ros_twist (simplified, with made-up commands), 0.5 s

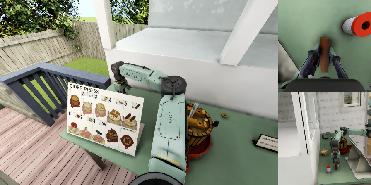R 715 362 825, 0 0 -100, 98 -21 0, 25. Base. Head 22 40. Camera 235 32 1350, 71 29 -64, 38 -93 0

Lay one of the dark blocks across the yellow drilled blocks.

twist: {linear: {x: -0.024, y: -0.140, z: 0.117}, angular: {x: -0.01, y: 0.00, z: -0.48}}
gripper: {position: 0.014}
cmd_vel: {linear: {x: 0.000, y: 0.000}, angular: {z: 0.000}}
head: {pan: 0.00, tilt: 0.00}
